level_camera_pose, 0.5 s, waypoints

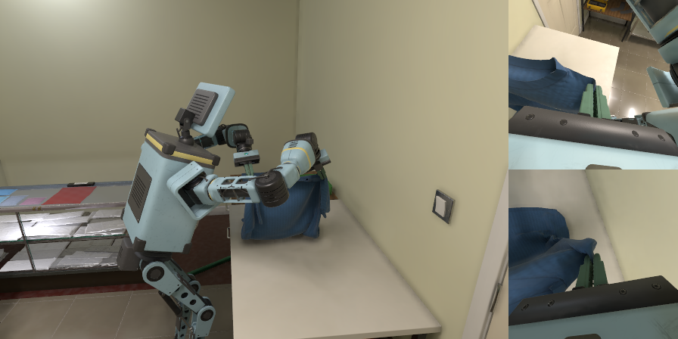R 293 512 1311, 44 83 35, 90 -44 -8, 4. L -21 510 1291, 20 69 -69, -98 9 -20, 3. Base. Camera 875, 0 34 94, 100 1 0
R573628578544583535590456492004 L495628573520569431402509480003 B500500500

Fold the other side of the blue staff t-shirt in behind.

R574631576544583534590456492003 L495630571520569431402509480002
